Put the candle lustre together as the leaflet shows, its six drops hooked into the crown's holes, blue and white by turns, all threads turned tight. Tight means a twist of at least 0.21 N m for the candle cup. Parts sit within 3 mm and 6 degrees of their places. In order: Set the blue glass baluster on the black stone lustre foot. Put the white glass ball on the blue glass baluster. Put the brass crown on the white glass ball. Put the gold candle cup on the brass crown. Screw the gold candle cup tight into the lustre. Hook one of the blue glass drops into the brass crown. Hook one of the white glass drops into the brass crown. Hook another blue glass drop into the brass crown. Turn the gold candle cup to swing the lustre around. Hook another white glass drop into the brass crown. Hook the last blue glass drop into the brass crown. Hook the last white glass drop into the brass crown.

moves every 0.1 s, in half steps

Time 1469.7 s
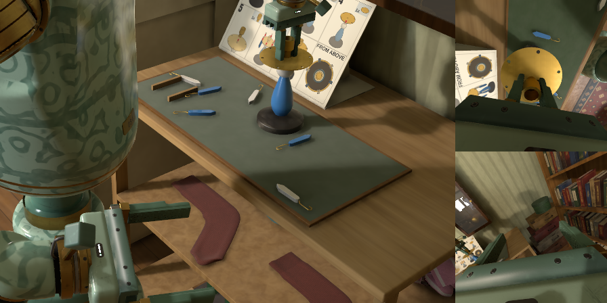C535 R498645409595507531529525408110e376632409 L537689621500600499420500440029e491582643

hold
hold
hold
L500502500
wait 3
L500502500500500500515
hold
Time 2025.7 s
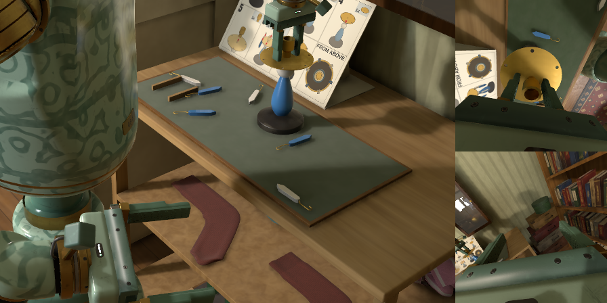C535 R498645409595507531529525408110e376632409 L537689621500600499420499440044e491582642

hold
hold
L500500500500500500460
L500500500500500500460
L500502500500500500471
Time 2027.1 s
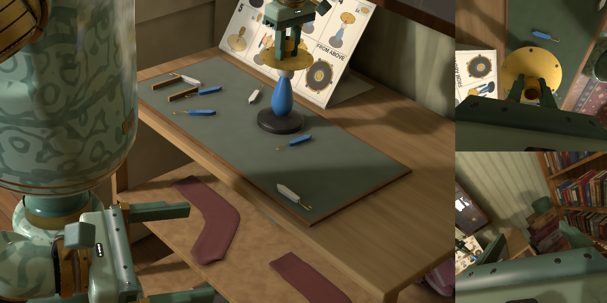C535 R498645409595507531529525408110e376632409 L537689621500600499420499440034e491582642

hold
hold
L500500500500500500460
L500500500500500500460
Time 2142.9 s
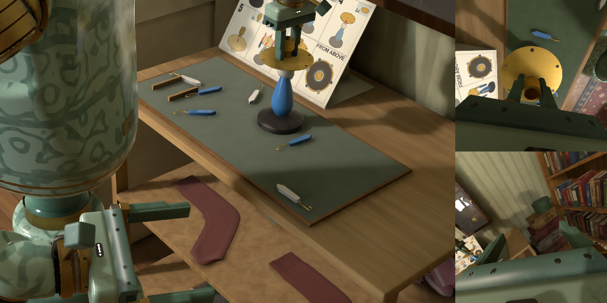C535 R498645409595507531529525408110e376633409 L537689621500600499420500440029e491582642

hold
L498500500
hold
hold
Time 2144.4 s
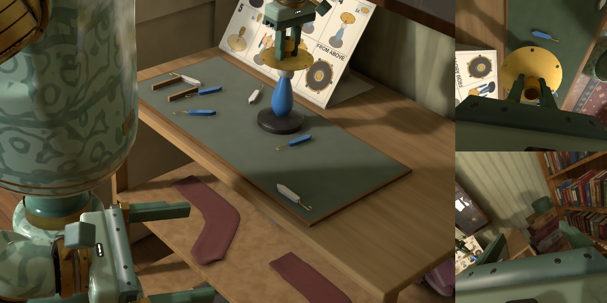C535 R498645409595507531529525408110e376633409 L537689621500600499420500440029e491582642

hold
hold
L500502500500500500515
L500500500
hold
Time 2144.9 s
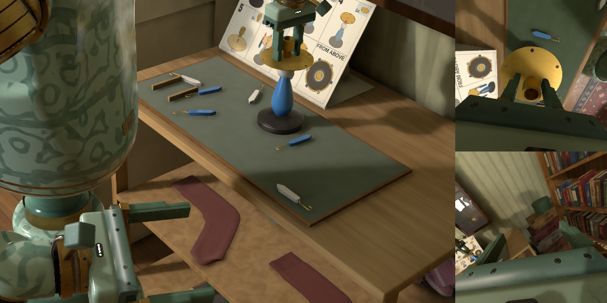C535 R498645409595507531529525408110e376633409 L537689621500600499420500440044e492582642

hold
L500500502500500500460
L500500502500500500460
L498500500500500500460
L500500500500500500490
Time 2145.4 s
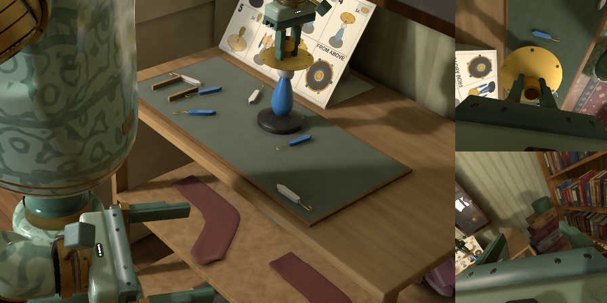C535 R498645409595507531529525408110e376633409 L537689621500600499420500440029e491582642

L500500500500500500490
L500500500500500500490
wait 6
L500502500
hold
hold
L500502500500500500515
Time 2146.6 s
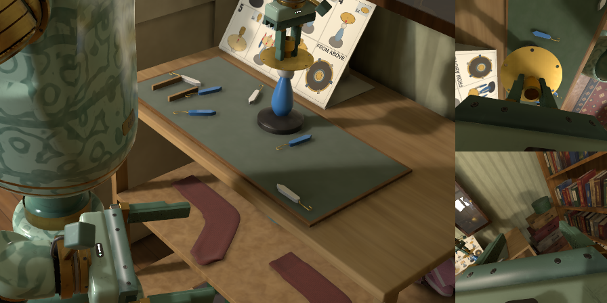C535 R498645409595507531529525408110e376633409 L537689621500600499420500440029e492581642

hold
L500500500
hold
L498500500
L498500500500500500460
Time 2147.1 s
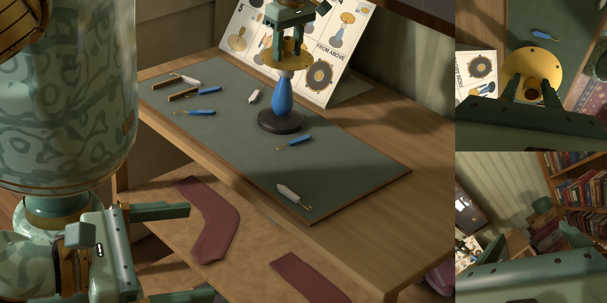C535 R498645409595507531529525408110e376633409 L537689621500600499420500440044e492581642

L498500500500500500460
L500500500498500500471
hold
hold
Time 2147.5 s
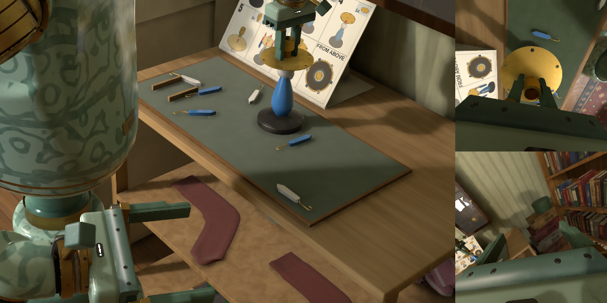C535 R498645409595507531529525408110e376633409 L537689621500600499420500440029e491582642

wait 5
L500502500
hold
hold
L500502500500500500515
hold
L500500500
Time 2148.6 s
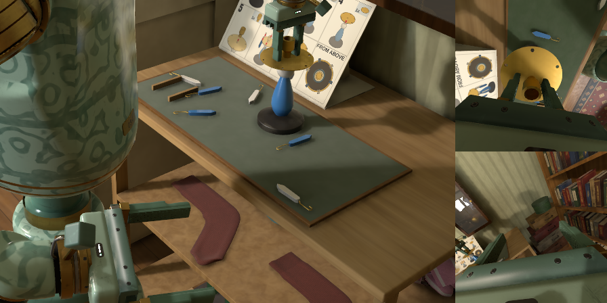C535 R498645409595507531529525408110e376633409 L537689621500600499420500440044e491582642

hold
hold
L498500500500500500460
L498500500500500500460
L500500500500500500471
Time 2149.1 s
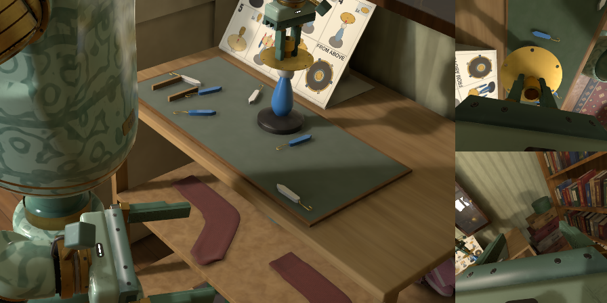C535 R498645409595507531529525408110e376633409 L537689621500600499420500440029e491581642

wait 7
L500502500
hold
hold
hold
L500502500500500500515
L500500500
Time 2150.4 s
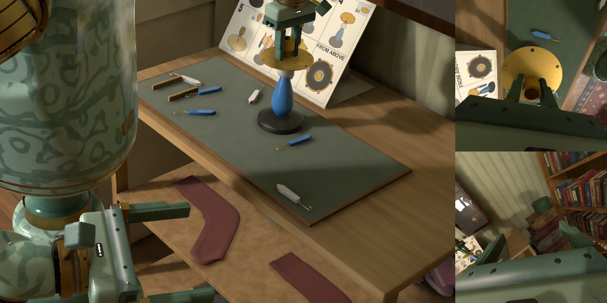C535 R498645409595507531529525408110e376633409 L537689621500600499420500440043e492582642

hold
hold
L498500500500500500460
L498500500500500500460
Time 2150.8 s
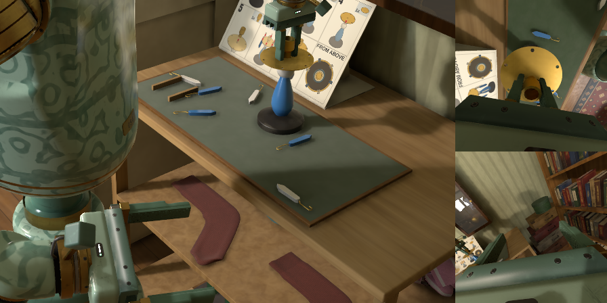C535 R498645409595507531529525408110e376633409 L537689621500600499420500440029e491581642

L500500500500500500470
hold
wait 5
L500502500500500500515
L500500500
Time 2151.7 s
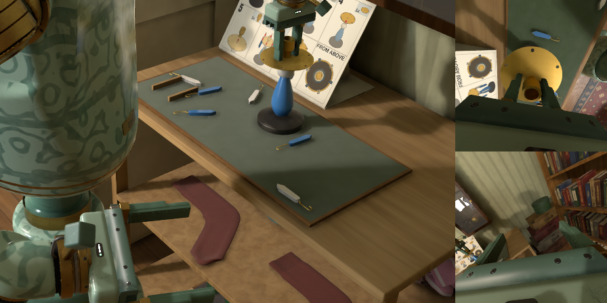C535 R498645409595507531529525408110e376633409 L537689621500600499420500440044e492581642

hold
hold
L498500500500500500460
L498500500500500500460
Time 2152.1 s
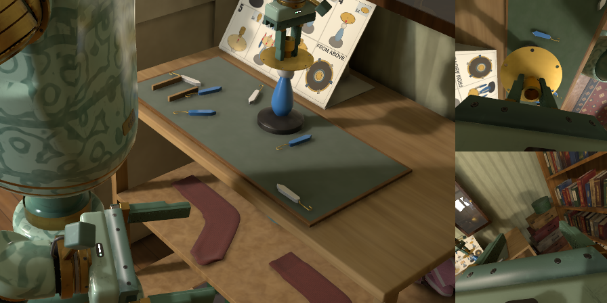C535 R498645409595507531529525408110e376633409 L537689621500600499420500440029e492581642

L500500500500500500471
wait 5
L498502500
hold
hold
L500502500500500500515
L500500500
hold
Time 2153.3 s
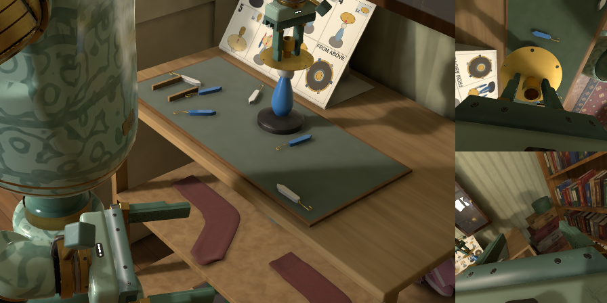C535 R498645409595507531529525408110e376633409 L537689621500600499420500440044e492581642

hold
L498500500500500500460
L498500500500500500460
L500500500500500500460
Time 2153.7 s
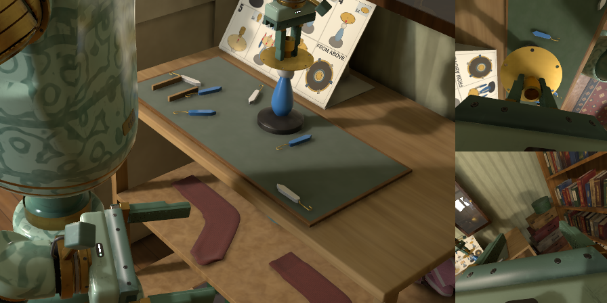C535 R498645409595507531529525408110e376633409 L537689621500600499420500440029e492581642

L500500500500500500490
L500500500500500500490
L500500500500500500490
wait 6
L500502500
hold
hold
L500502500500500500515
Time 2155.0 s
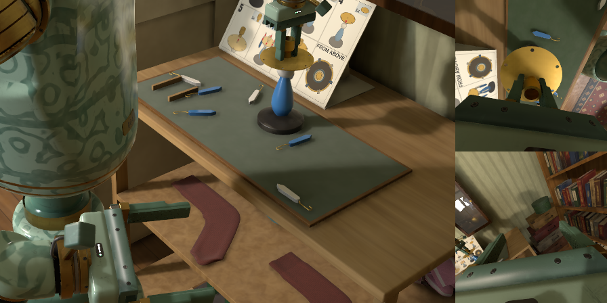C535 R498645409595507531529525408110e376633409 L537689621500600499420500440029e492581642

hold
L500500500
hold
L500500502500500498460
L500500502500500498460
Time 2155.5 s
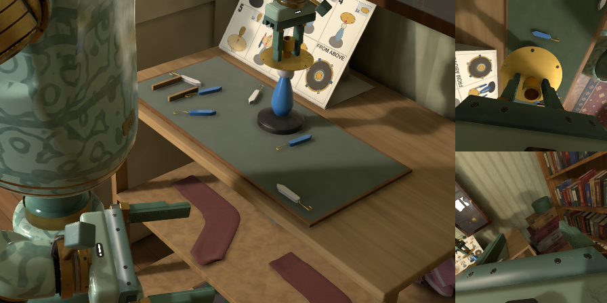C535 R498645409595507531529525408110e376633409 L537689621500600499420500440039e492581642

L498500500498500500461
hold
hold
hold
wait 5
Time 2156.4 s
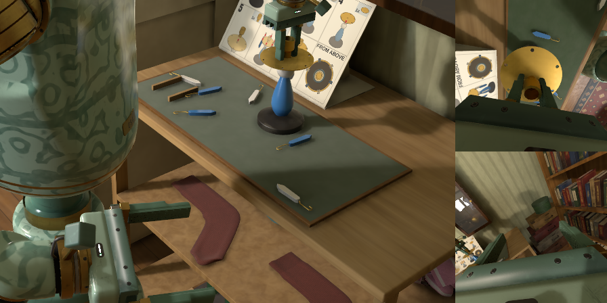C535 R498645409595507531529525408110e376633409 L537689621501600499420500440029e491582642

L500502500500500500515
L500500500
hold
hold
